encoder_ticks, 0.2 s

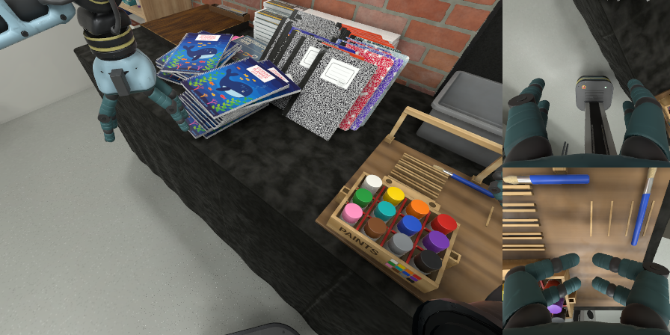R joints -51 55 70 107 -107 108 -51, 247 -585 99, 1 0 -100, -82 -57 -1, 14, tips 19 -15 109, 19 15 109, -19 15 109, -19 -15 109. L joints 110 26 -94 82 -73 97 -34, 503 97 237, 0 0 -100, 0 -100 0, 112, tips 19 66 131, 19 -66 131, -19 -66 131, -19 66 131. Torso joints 575. Base. Camera 127 -17 529, 62 -13 -78, -21 -98 0
1471,2677,2844,3267,831,3279,1468,14,19,-15,109,19,15,109,-19,15,109,-19,-15,109,3304,2349,977,2985,1222,3155,1666,112,19,66,131,19,-66,131,-19,-66,131,-19,66,131,575,0,0,2048

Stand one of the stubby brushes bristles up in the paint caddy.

1467,2708,2854,3102,804,3240,1335,14,19,-15,110,19,15,109,-19,15,109,-19,-16,109,3303,2349,977,2985,1222,3155,1666,112,19,66,131,19,-66,131,-19,-66,131,-19,66,131,575,0,0,2048
